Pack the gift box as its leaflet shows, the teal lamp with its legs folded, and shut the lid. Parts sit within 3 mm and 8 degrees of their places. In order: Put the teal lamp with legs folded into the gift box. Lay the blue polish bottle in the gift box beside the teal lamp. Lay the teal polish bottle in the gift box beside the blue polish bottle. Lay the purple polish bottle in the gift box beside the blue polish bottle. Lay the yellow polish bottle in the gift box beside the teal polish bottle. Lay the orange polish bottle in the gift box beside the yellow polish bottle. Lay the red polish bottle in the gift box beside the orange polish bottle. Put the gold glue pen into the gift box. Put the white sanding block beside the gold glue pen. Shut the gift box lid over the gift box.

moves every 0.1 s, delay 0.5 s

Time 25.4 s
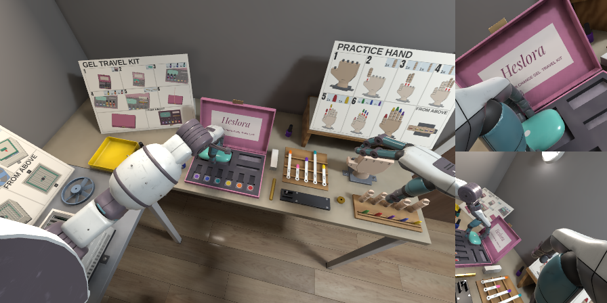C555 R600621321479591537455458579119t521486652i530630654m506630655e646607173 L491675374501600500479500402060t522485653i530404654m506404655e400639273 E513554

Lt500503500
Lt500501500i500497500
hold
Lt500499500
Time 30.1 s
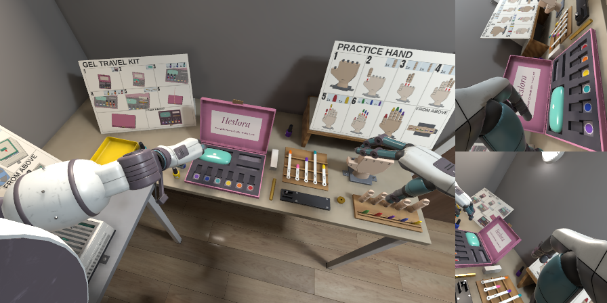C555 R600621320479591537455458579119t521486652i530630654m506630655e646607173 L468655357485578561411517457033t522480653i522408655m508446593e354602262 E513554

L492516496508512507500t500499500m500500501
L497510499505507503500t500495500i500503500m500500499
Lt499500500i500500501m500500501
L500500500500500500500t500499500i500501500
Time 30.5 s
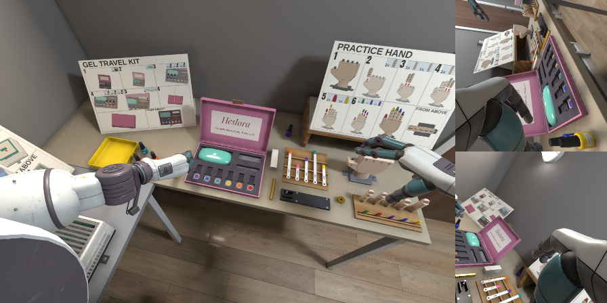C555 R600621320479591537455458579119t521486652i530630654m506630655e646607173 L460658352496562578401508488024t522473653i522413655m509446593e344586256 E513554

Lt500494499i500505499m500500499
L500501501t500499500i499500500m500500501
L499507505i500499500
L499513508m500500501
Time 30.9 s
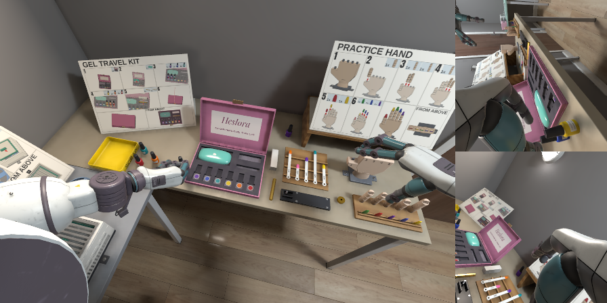C555 R600621320479591537455458579119t521486652i530630654m506630655e646607173 L458663351504553585400500505020t522470653i523415654m509446592e342584252 E513554

L499517511
L500517513
L500514514
L500510512t500499500i500501500
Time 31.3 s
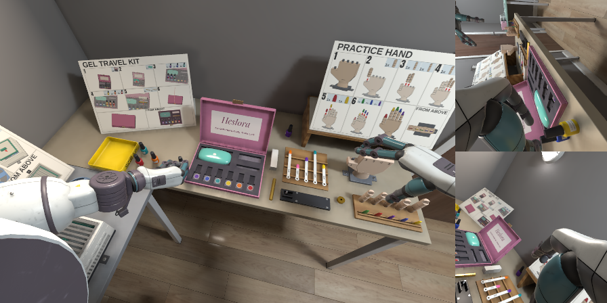C555 R600621320479591537455458579119t521486652i530630654m506630655e646607173 L458663351504553585400500505016t522467653i523417655m509446592e342585252 E513554

L500505507t500495500i500504500
L500502503t500492500i501507500
L500501501t500489500i501510500
L500501501t500493500
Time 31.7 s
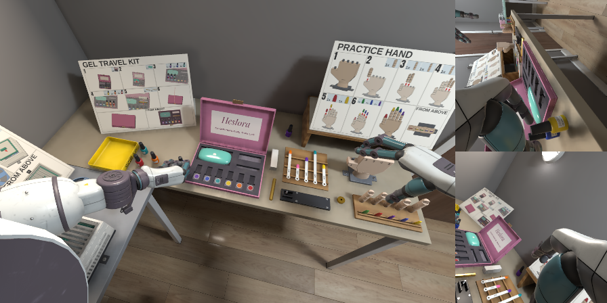C555 R600621320479591537455458579119t521486652i530630654m506630655e646607173 L458670356504553585400500504019t521469653i523415655m509446593e345590253 E513554

L500501501t500498499i500503499m500500499
L500501502t500501500i500500501m499500500
Li500501500
Lt501496499i501505499m500500499
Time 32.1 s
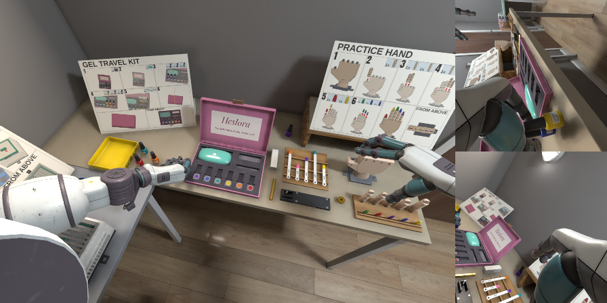C555 R600621320479591537455458579119t521486652i530630654m506630655e646607173 L458672359504553585400500505011t521464653i523420655m509446593e347593255 E513554

Lt501490498i502510497m501501496
Lt501488497i502511497
L501497500499500501500m500500496
L503484500497500501500i501510497m500500496
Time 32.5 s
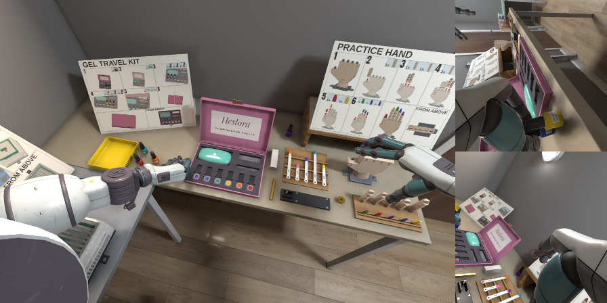C555 R600621320479591537455458579119t521486652i530630654m506630655e646607173 L458672360504553585400500505005t521460653i524424655m508446593e347593256 E513554

L506471500495500501500m500500496
L508470500493500501500m500500496
L508476500491501501500
L508478499490501501500m500500496e498473523
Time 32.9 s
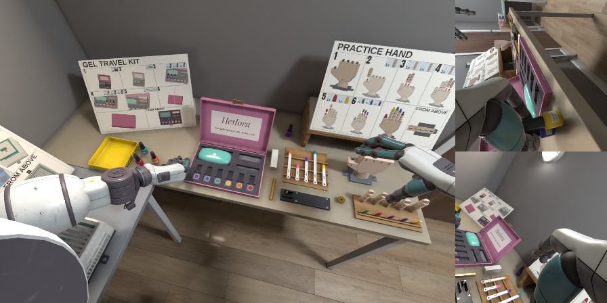C555 R600621320479591537455458579119t521486652i530630654m506630655e646607173 L458672360504554584400500504001t521458653i525427655m509446589e347592257 E513554

L508478500489500501500e500479519
L509481499488500501500m500500497e501483518
L509485501487501501500m500499498e503487518
L509490501485501501500e505492518
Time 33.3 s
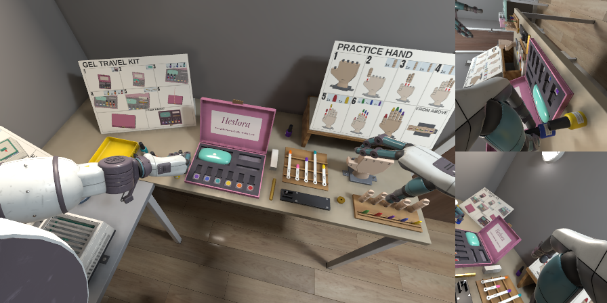C555 R600621320479591536455458579119t521486652i530630654m506630655e646607173 L460662359503560580400499504001t521458653i524427655m509446584e344581265 E513554

L509492502483501501500e507495520
L510495502480501502500t502490497m500499499
L511495502477501502500
L513496503475502502500
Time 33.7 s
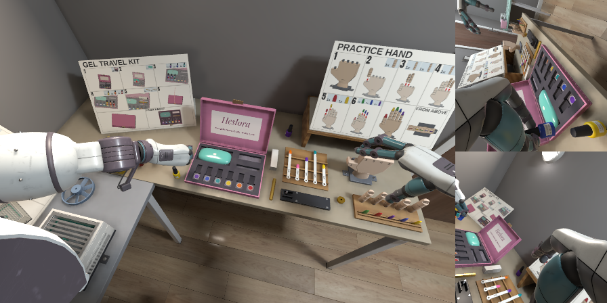C555 R600621320479591536455458579119t521486652i530630654m506630655e646607173 L464654359502574567400498505001t521458653i524427655m509446580e344570276 E513554

L514498503473502503500
L514499503472501503500
L514499504471501503500
L515502504471501503500
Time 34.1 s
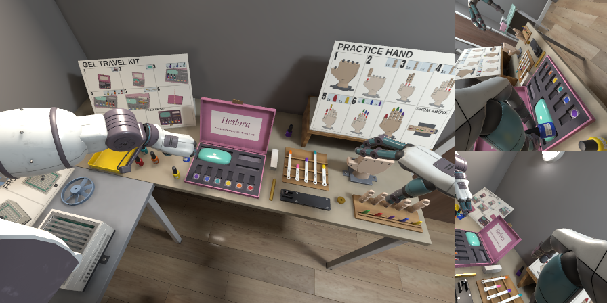C555 R600621320479591537455458579119t521486652i530630654m506630655e646607173 L468652358501590544400497507002t521458653i524427655m509444579e348569285 E513554

L515506504471501504500
L516515503472502504500
L517525503474501504500e543524529
L516533501479501503500e540524522
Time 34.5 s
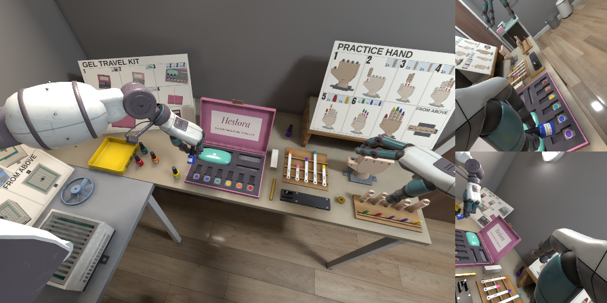C555 R600621320479591536455458579119t521486652i530630654m506630655e646607173 L474651357498600505401498511002t521458653i524427655m509444579e358576299 E513554

L513535500485501502500e534523515
L510534499490500502500
L509530499493500502500
L506521500496500501500
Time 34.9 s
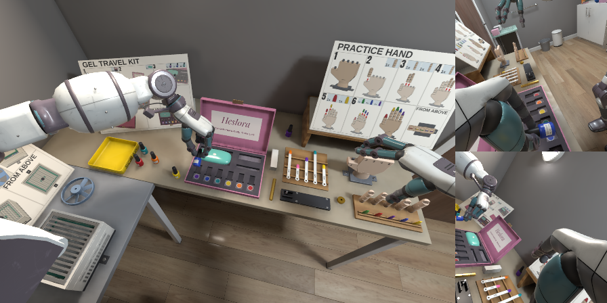C555 R600621320479591536455458579119t521486652i530630654m506630655e646607173 L480657357494594465401499514002t521458653i524427655m509444579e375586312 E513554

L503510499
L501501500500500500500
hold
hold
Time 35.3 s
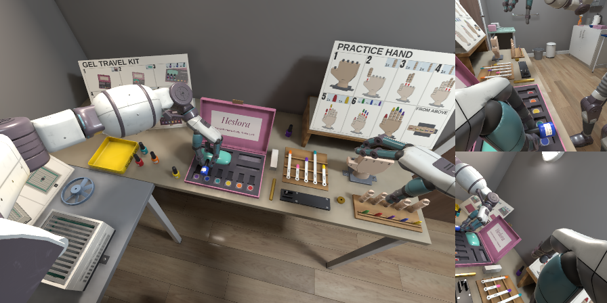C555 R600621320479591537455458579119t521486652i530630654m506630655e646607173 L485671356492586449401500515002t521458653i524427655m509444579e387595317 E513554

L499504498501501500500
L498507497501502500500
L499507497
L499506499500501500500
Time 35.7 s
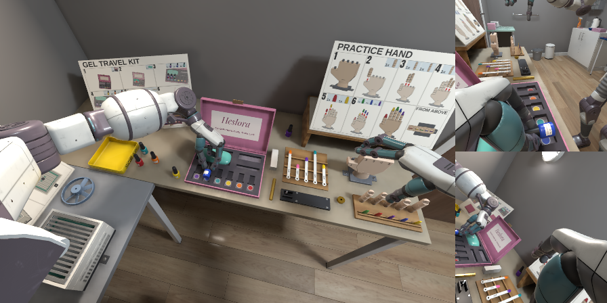C555 R600621321479591537455458579119t521486652i530630654m506630655e646607173 L486673356492585447401500516002t521458652i524427655m509444579e389597318 E513554

L499504499
hold
L500501498
Lt502494499i501506498
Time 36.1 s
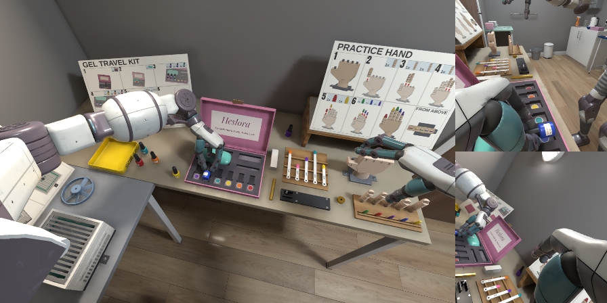C555 R600621320479591537455458579119t521486652i530630654m506630655e646607173 L485675355491585448401500517002t521458652i524427655m509444579e389598317 E513554

Lt500498500i500502500
Lt500501500i500499500
L499501500
Lt500502500
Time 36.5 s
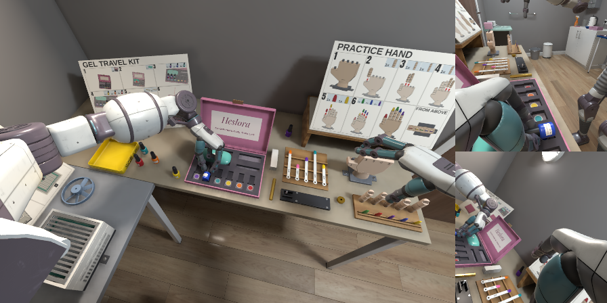C555 R600621321479591537455458579119t521486652i530630654m506630655e646607173 L485676355491585448402500518002t521458652i524427655m509444579e390598317 E513554

Li500500499
Lt500505500i500498499
Lt500506500i500497500
hold
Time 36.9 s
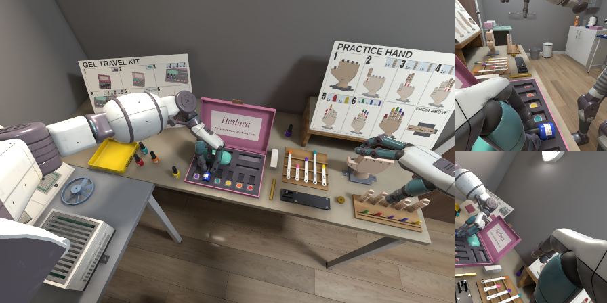C555 R600621320479591537455458579119t521486652i530630654m506630655e646607173 L485676355490585448402500518003t521458653i524425655m509444579e389598317 E513554

Lt499505500
hold
hold
Lt499501501
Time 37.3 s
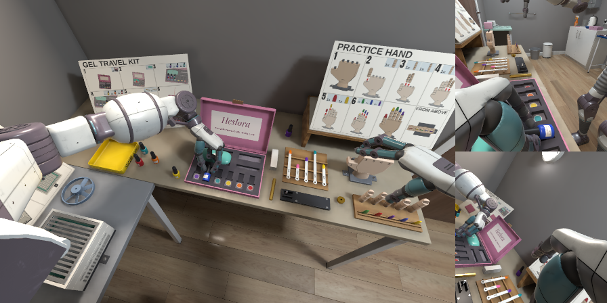C555 R600621320479591537455458579119t521486652i530630654m506630655e646607173 L485676355490585448402500518006t522460652i524423654m509444579e389598317 E513554

hold
hold
L496486501504497502500t499507501i499495500m500501506
L491471502508494505500t499509501i499493500m500502509e473476495
L484458504512490508500t500505500i499494500m500503507e463465492
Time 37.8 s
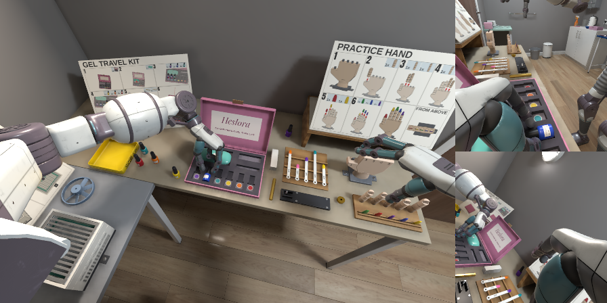C555 R600621321479591537455458579119t521486652i530630654m506630655e646607173 L485676355491585448402500518011t522464653i524422655m509444579e389598317 E513554

L479458504516487510500i499497500m500500506e459462487
L475467506518485511500t501498500m500499506
L473477508519484511500m500498504
L471488509518484512500m500500503
L471493510519485512500m500500501
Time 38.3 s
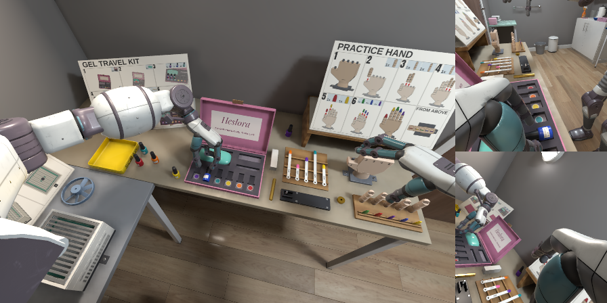C555 R600621321479591537455458579119t521486652i530630654m506630655e646607173 L481666356488589457401491509019t521471653i523416655m509447587e380589315 E513554

L471497509519485512500
L471498508519485512500
L471499509519485512500
L471501510519485513500
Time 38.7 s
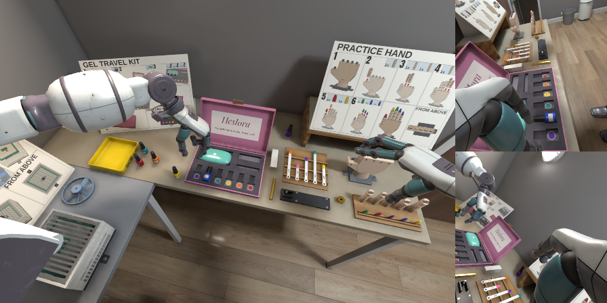C555 R600621321479591537455458579119t521486652i530630654m506630655e646607173 L471656360480595476404476485019t521469653i523415655m509446592e368578310 E513554

L471502510520484513500
L471504510520484513500
L471505510519485513500
L471506510519485514500
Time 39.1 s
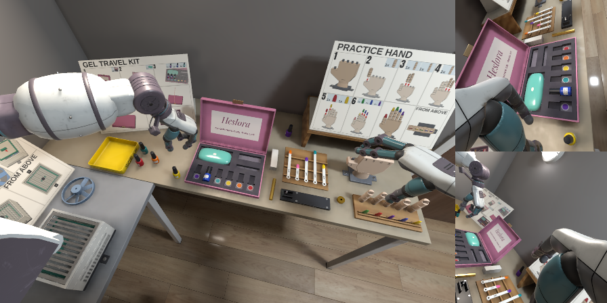C555 R600621321479591537455458579119t521486652i530630654m506630655e646607173 L457654365466594496416468456018t521469653i522415655m509446592e358571302 E513554

L471507511520484514500e507514502
L473509510520484514500e510517505
L478512509519485514500
L483517507518485514500
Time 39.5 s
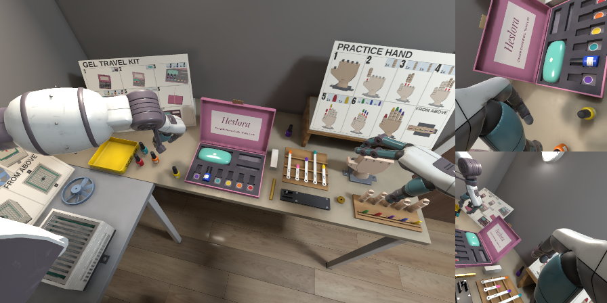C555 R600621321479591537455458579119t521486652i530630654m506630655e646607173 L444655370449585511436471429018t521469653i522415655m509446592e355572297 E513554

L490518504516487512500
L495517502513490510500
L498512500507494507500
hold
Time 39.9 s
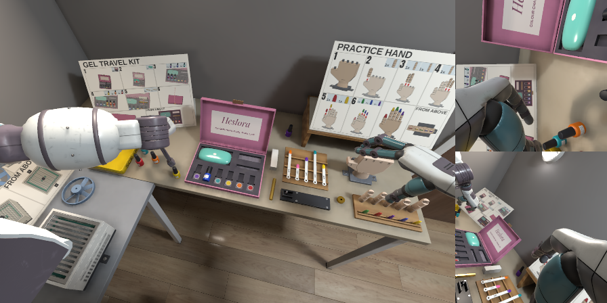C555 R600621321479591536455458579119t521486652i530630654m506630655e646607173 L430657375428567519463486408018t521469653i523415655m509446592e359579298 E513554

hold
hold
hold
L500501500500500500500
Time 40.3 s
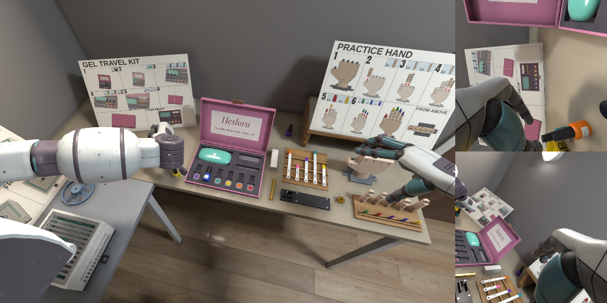C555 R600621320479591536455458579119t521486652i530630654m506630655e646607173 L427662376418555519477500403018t521469653i523415655m509446592e365588300 E513554

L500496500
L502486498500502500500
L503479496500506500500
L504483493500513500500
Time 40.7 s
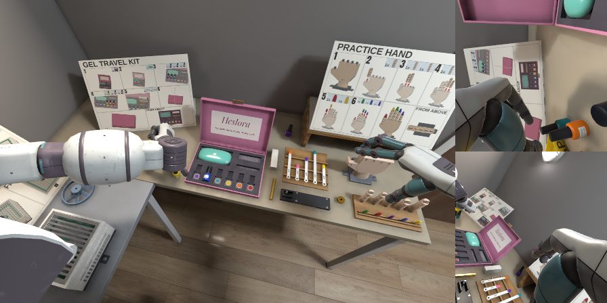C555 R600621321479591537455458579119t521486652i530630654m506630655e646607173 L427663376417553518478500402018t521469653i523415655m509446592e367590301 E513554

L504493492500518500500
L503506493500519500500
L502516494500517500500e486488488
L502521495500511500500
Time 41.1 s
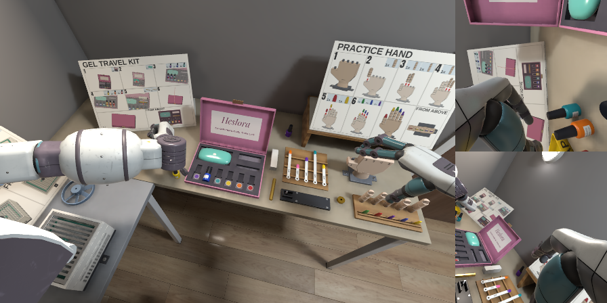C555 R600621321479591537455458579119t521486652i530630654m506630655e646607173 L427659375418553521476500403018t521469653i523415655m509446592e366589300 E513554

L502518497500506500500
L501510498
L501502500
hold
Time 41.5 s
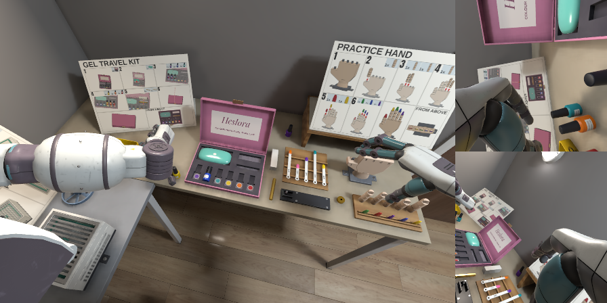C555 R600621321479591537455458579119t521486652i530630654m506630655e646607173 L430659373426553542450500413018t521469653i522415655m509446592e357582294 E513554

hold
L501488495500507500500
L501477491500515500500
L499478490499521499500
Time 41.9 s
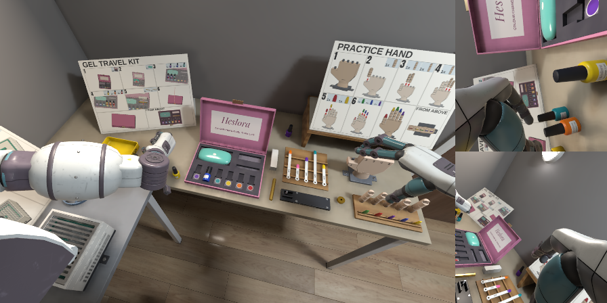C555 R600621320479591537455458579119t521486652i530630654m506630655e646607173 L430663372428552546446500416018t521469653i522415655m509446592e357582293 E513554

L498487491499526499500
L497494492500528499500
L497500494499528499500
L497503495499528500500
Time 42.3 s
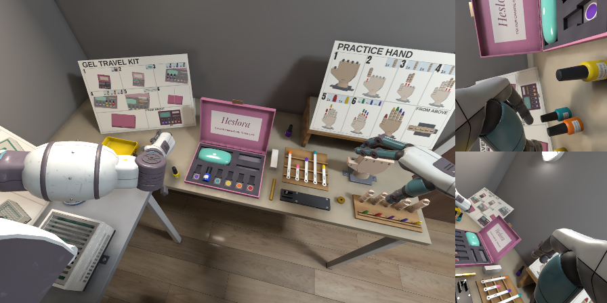C555 R600621320479591537455458579119t521486652i530630654m506630655e645607173 L431658371434552553437500422018t521469653i522415655m509446592e352577289 E513554

L496503495499528500500
L496505495499526499500
L497507495499522499500
L498511495499519499500
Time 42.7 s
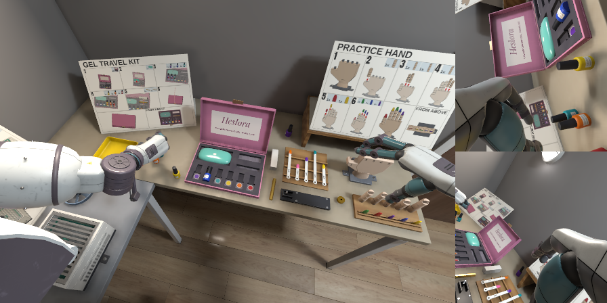C555 R600621321479591537455458579119t521486652i530630654m506630655e646607173 L432655369455553572415500447018t521469653i522415655m509446592e344565281 E513554

L498515496499516500500
L498518496499513500500
L499514496499509500500
L500506498
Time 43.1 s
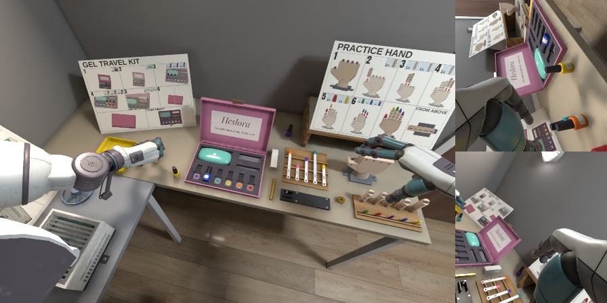C555 R600621321479591537455458579119t521486652i530630654m506630655e646607173 L432657367488554584401500486018t521469653i522415655m509446592e338553271 E513554

hold
hold
L500502501
L501511507
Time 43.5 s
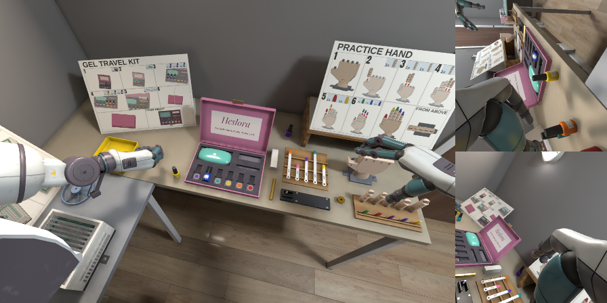C555 R600621320479591537455458579119t521486652i530630654m506630655e646607173 L432663365504554584400500504018t521469653i522415655m509446592e338554270 E513554

L502520513
L502520517e508516514
L502515517t500498500i500502500e508513514
L501508512t500494500i501505500
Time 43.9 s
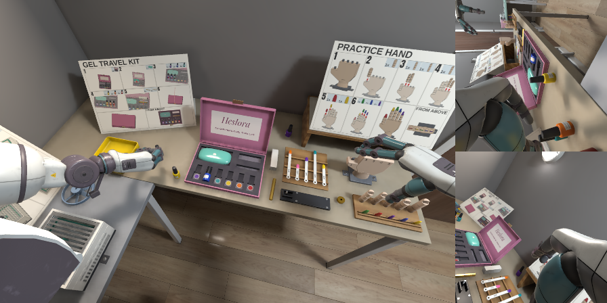C555 R600621321479591537455458579119t521486652i530630654m506630655e646607173 L433664365505554584400500506018t521469653i522415655m509446592e338554270 E513554

L500505504t500491500i501508500
Lt500489500i501510500
L500501501t500499500i500501500
Lt500495499i501505499m500500499
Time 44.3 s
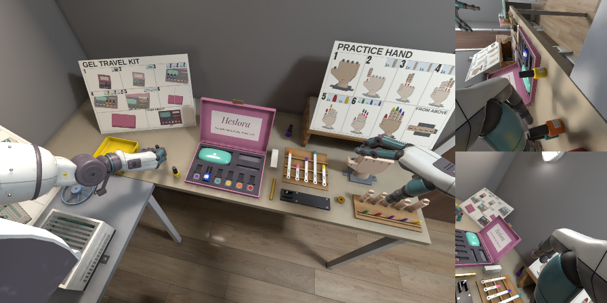C555 R600621321479591537455458579119t521486652i530630654m506630655e646607173 L434671371505554584400500506018t522469653i523415655m509446592e341561275 E513554

L500501502t499498500i500502500m500500501
Lt500496500i501504500
Lt500499500i500501500m500500501
Lt501495498i501505498m500500498
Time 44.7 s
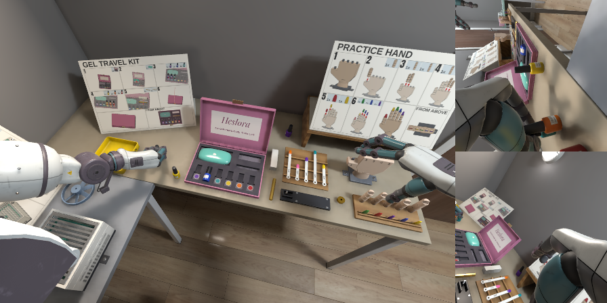C555 R600621320479591537455458579119t521486652i530630654m506630655e646607173 L433672372505554584400500506004t522459654i524424655m509446592e342562277 E513554

Lt501491497i501509497m500501496
L501498500t501489497i501510497
L503485499498500501500t501489497i501510497m500500496
L505472499495501501500t502489497m500500496
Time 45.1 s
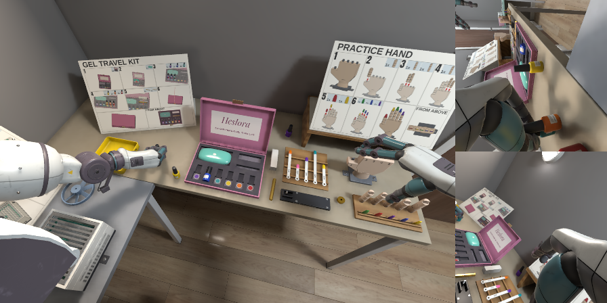C555 R600621320479591537455458579119t521486652i530630654m506630655e646607173 L433672373505555584400500506003t521458654i524425655m509446593e342562277 E513554

L505475499495501500500m500500496
L504487499496500500500m500500496
L503495499
L503494500498500500500m500500496
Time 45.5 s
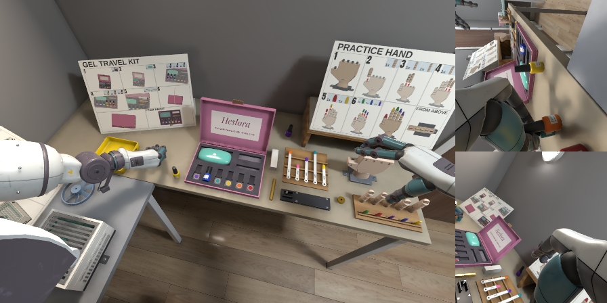C555 R600621320479591536455458579119t521486652i530630654m506630655e646607173 L434670373505556583400500506000t521457653i524426654m509447589e342561276 E513554

L503494499497500500500
L504493499497500501500m500500496
L504494499497500501500
L504493500497500500500
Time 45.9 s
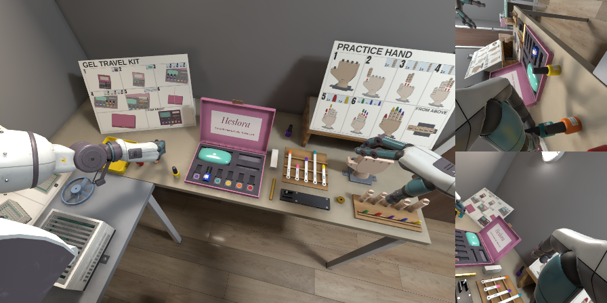C555 R600621320479591537455458579119t521486652i530630654m506630655e645607173 L435663372505560580400500506000t521457653i524426654m509446585e340557275 E513554

L504494500497501500500m500498499
L504494499497501500500
L504494499497500500500
L504493499497500501500
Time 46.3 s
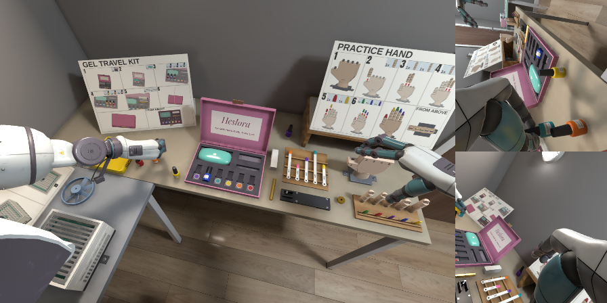C555 R600621320479591537455458579119t521486652i530630654m506630655e646607173 L437661372505563577400499507000t521457653i524426654m509446580e340556275 E513554

L504493500497500501500
L504493499497500501500
L505493499497500500500
L504494499496500500500
